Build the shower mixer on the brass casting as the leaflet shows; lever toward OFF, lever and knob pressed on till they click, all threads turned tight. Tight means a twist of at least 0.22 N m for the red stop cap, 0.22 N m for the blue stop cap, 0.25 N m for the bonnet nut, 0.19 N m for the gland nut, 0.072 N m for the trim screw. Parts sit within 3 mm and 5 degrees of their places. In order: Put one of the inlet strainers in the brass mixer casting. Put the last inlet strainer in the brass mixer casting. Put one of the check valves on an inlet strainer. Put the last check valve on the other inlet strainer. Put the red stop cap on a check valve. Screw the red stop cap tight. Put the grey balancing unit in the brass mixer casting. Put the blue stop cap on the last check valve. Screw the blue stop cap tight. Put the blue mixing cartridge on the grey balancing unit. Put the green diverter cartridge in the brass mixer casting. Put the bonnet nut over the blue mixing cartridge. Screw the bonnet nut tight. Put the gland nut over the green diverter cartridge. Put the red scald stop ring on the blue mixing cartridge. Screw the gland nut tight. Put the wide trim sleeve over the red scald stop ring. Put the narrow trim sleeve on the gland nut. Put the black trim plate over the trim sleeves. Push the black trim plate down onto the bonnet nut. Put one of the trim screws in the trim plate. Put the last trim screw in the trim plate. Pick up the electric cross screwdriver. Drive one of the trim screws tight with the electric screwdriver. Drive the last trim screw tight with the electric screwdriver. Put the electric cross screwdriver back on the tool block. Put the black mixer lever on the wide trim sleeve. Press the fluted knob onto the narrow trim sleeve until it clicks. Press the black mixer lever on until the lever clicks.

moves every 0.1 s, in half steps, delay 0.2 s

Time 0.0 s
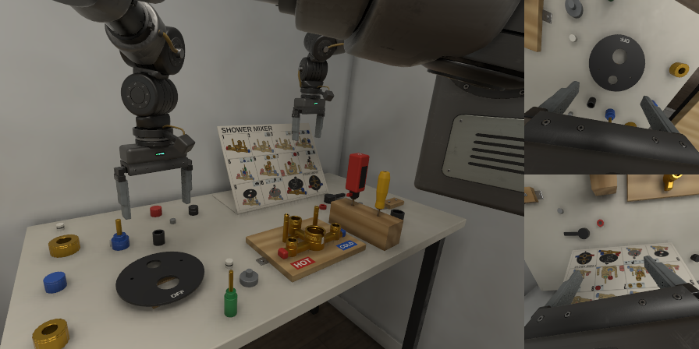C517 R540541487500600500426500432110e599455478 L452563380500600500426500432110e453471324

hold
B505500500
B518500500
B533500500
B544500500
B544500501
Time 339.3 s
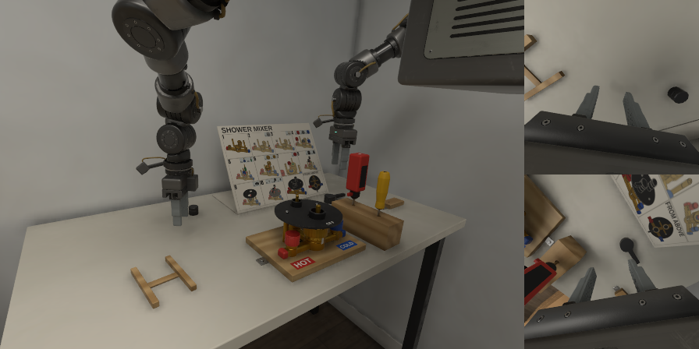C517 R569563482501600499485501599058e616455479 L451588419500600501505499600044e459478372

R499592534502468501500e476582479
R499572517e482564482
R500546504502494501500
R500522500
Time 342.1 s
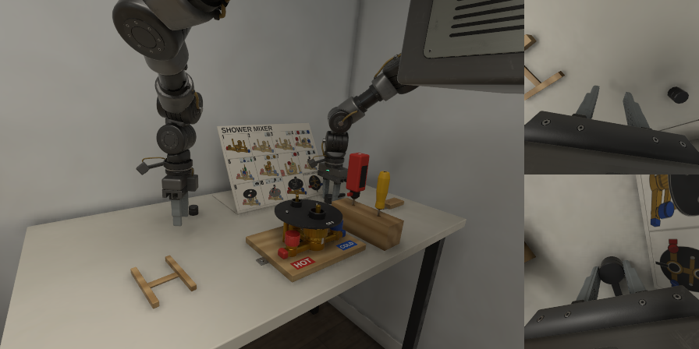C517 R568598493500600500452501588040e606486470 L451588419500600500505499600044e459478372

R456430454499520502500 L512468524499506502500
R437434437500528500500 L510472522
R429446427499530497500 L505482513500502500500
R425456421499532497500 L500492504
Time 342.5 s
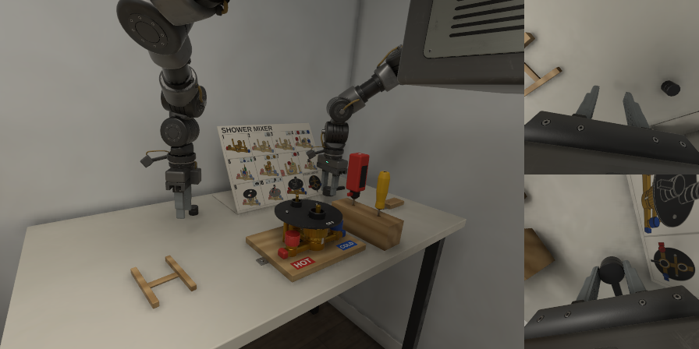C517 R565590490499600500456499590040e608478473 L453584422500600500506500600044e460475374

R425460421500534500500
R426462417500534500500
R433462416500534500500
R440460410500536500500
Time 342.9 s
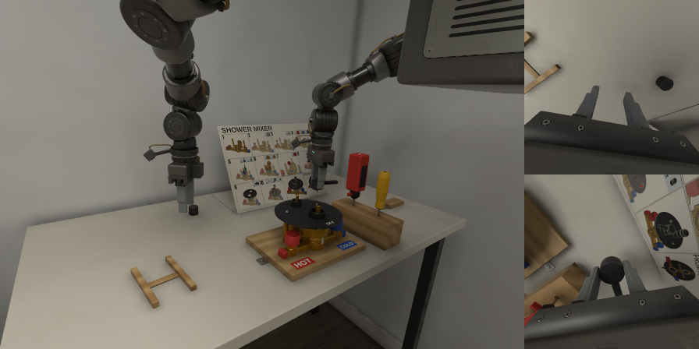C517 R551579476500600500476500597040e600474471 L454581424500600500508500600044e461473375

R446460406500538500500
R456458404500538500500
R464458400500538500500
R476456397500540500500e455474473
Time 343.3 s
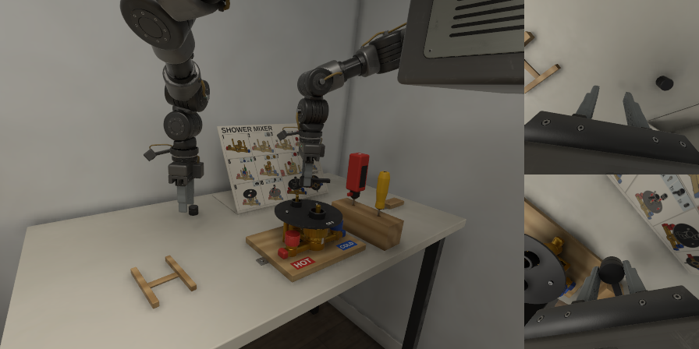C517 R536570456500600500504500600040e589473465 L454581424500600500508500600044e461473375

R487458395498540499500e451452473
R499458393498538499500e451446471
R509460391498538499500e455454468
R517458392500538500500e459450468
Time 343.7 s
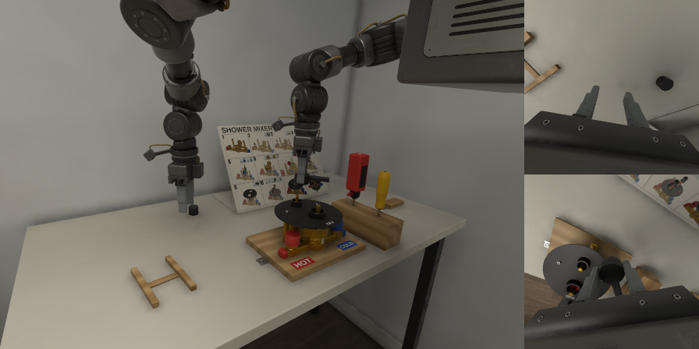C517 R531562436500600501530499595040e580468460 L454581424500600500508500600044e461473375

R527462394500536500500e460462466
R533462395500536500500e460460462
R538460394498536499500e458462456
R539462395499536497500e455472451
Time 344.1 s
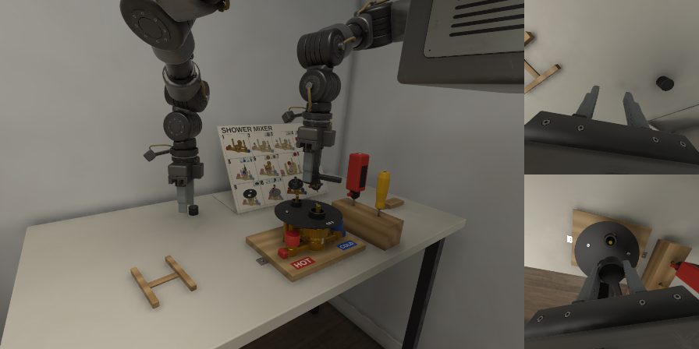C517 R534554414499600501553500585040e572460453 L454581424500600500508500600044e461474375

R539472397498534499500e454476444 Le498504499
R532492412500530500500e456478440
R526512428500524500500
R515526459498514499500 L500500500
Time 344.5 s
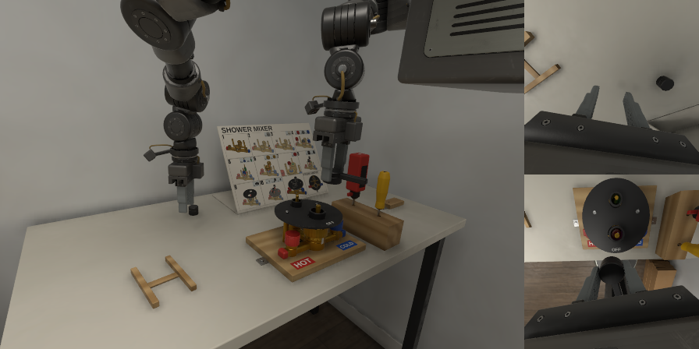C517 R541547394500600500572500570040e564454444 L454581424500600500508500600044e461474375

R507528483
R502518501
R500508504500500500500
R499500502
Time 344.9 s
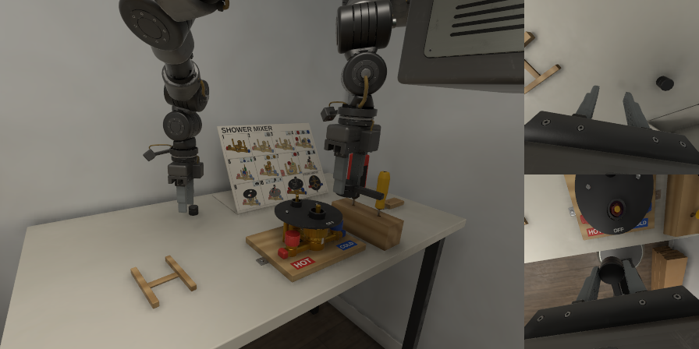C517 R545551384500600500579500561040e559455436 L454581424500600500508500600044e461474375

hold
hold
hold
B501500499
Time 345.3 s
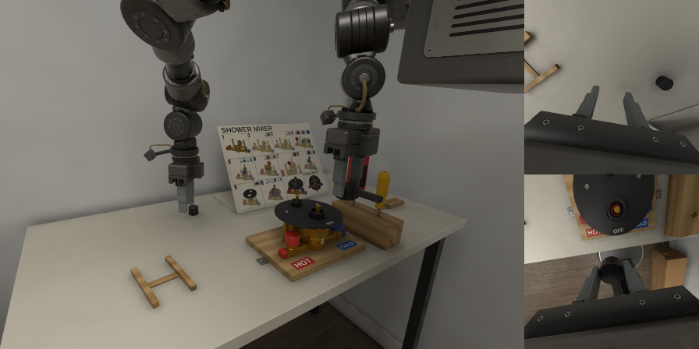C517 R545552384500600500579500561040e559456436 L454581424500600500508500600044e461474375

B510500495
B524500488
B539499478
B546498471
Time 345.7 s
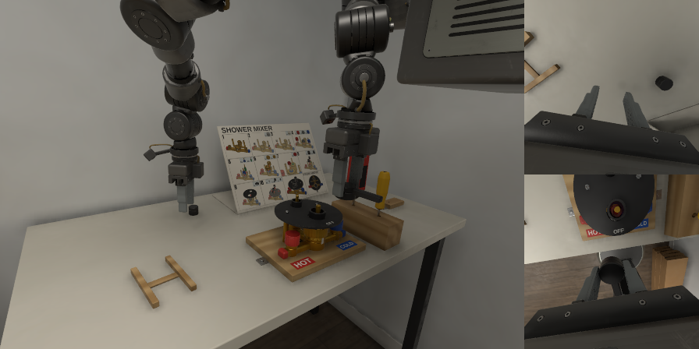C517 R544552385500600500579500561040e558456437 L453581425500600501508499600044e460474376

L499506513 B546498472
B534499480
L505494493 B517499489
L505490483
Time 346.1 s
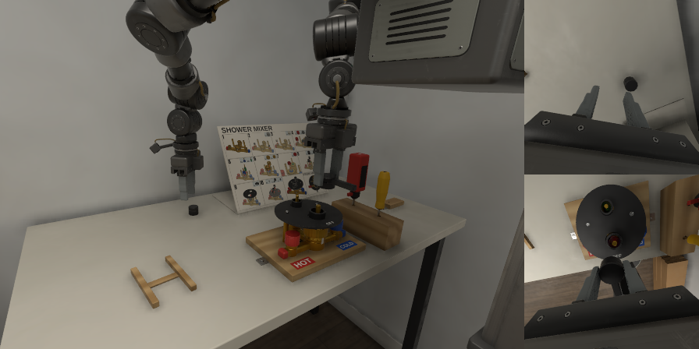C517 R537552403500600500583500556040e555456454 L449582449500600500514500599044e454473398

hold
hold
hold
hold
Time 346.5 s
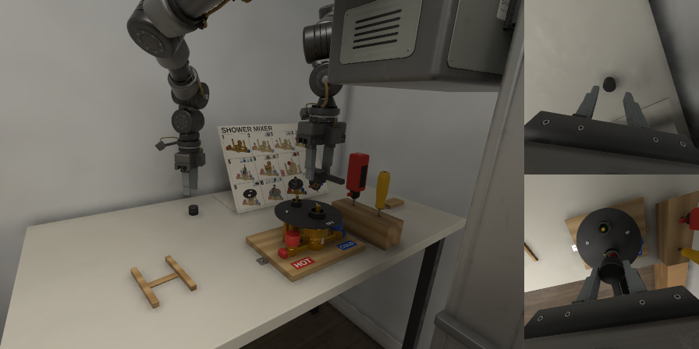C517 R536552409500600499584500554040e554456457 L448582457500600500516500599044e450472404

hold
hold
hold
hold
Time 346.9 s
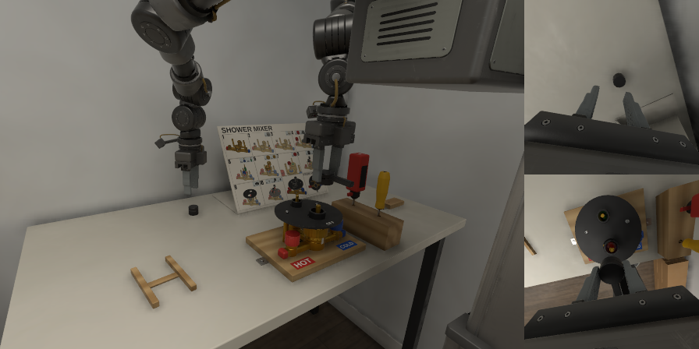C517 R538551405499600501584500555040e555456457 L450580452500600501515499599044e452473404

hold
L509500499502502501500 B500500500
L509516515500504500500
R498502510 L505534519498506499500
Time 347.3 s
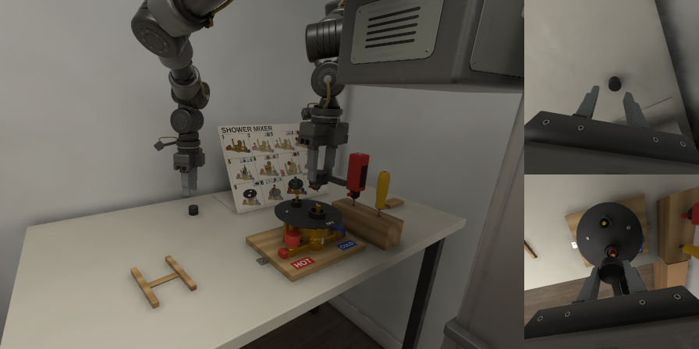C517 R537552407500600500584500555040e555456458 L449581454500600500515500599044e452474405

L501540513
L501532503
L503516497
L502506496
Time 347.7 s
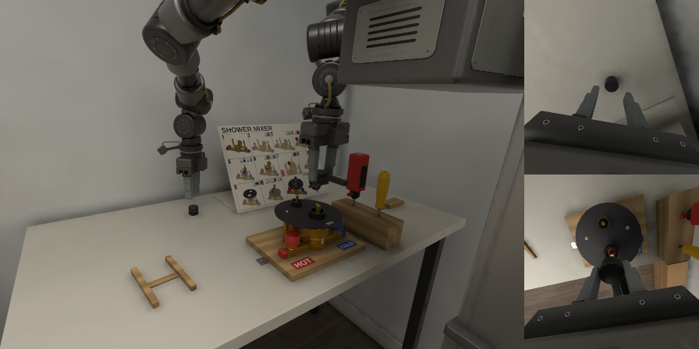C517 R537552408500600500584500555040e555456458 L450586457500600500518500598044e456478408

R500500500
hold
hold
hold
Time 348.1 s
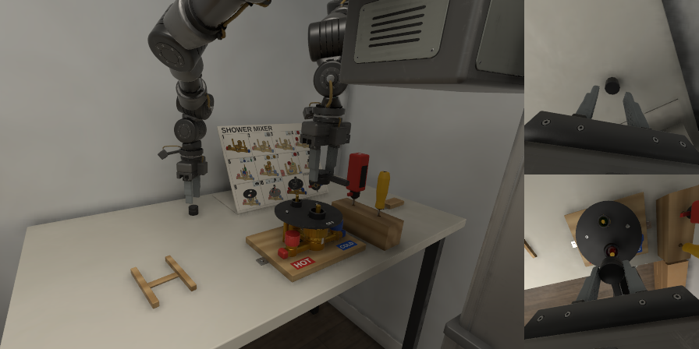C517 R537552407500600500584500555040e555456458 L450588456500600500518500598044e458480408

R503512499500502500500 L503510499
R503528499 L502524501
R502546501500504500500 L502538501
R501552503 L501542503
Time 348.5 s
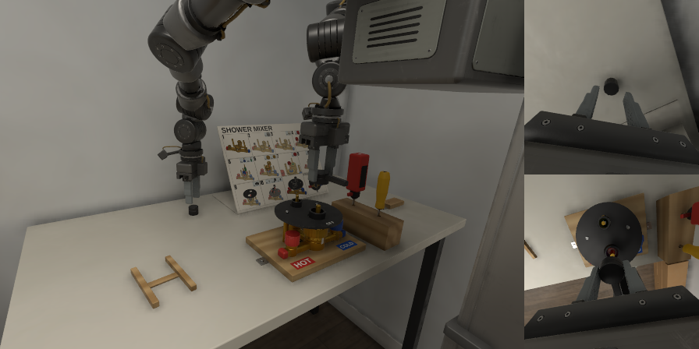C517 R537552407500600500584500555040e555457458 L450589457500600500518500598044e458481408

R502550501 L500536500
R502540501500502500500e506542500 L502524501502500501476
R503526499e507534503 L501510498
R501516498 L501504498500500500500
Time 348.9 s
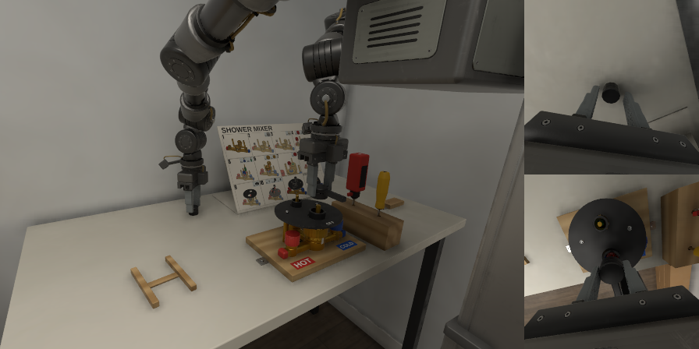C517 R537562408500600500585500553040e555465458 L450597457500600500518500598044e464488410

R500512500
R500510500
R500506500
hold
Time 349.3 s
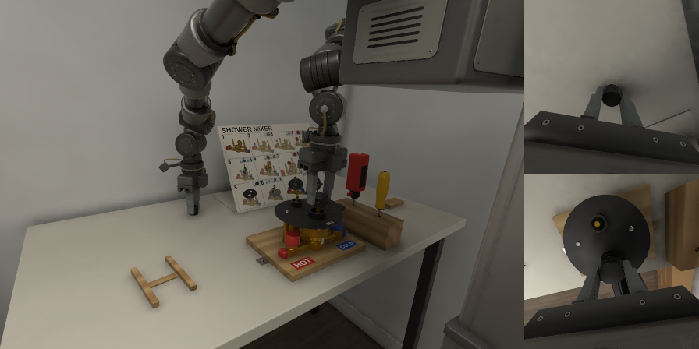C517 R537567407500600500585500552040e556470458 L450598457500600500518500598030e465489410

hold
R500504500
R500510500
R500516500
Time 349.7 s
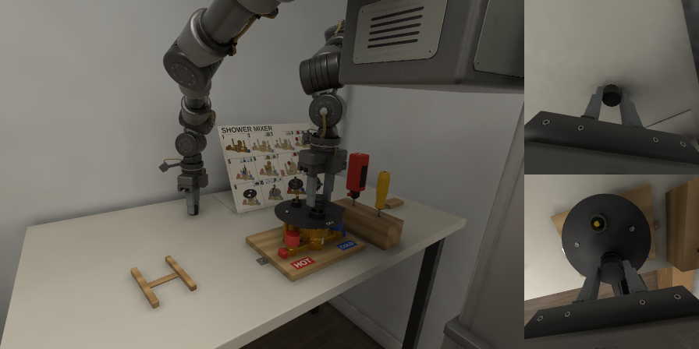C517 R537567407500600500585500552040e556471458 L450598457500600500518500598029e465489410

R500518500e509526504
R499518502e513534505
R502520501e513534505
R502526501e508528501
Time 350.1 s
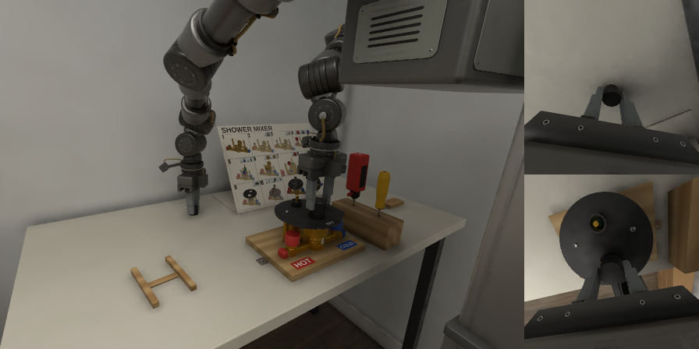C517 R537570407500600500585500552040e556473458 L450598457500600500518500598029e465489410

R501532503e507528499
hold
hold
hold
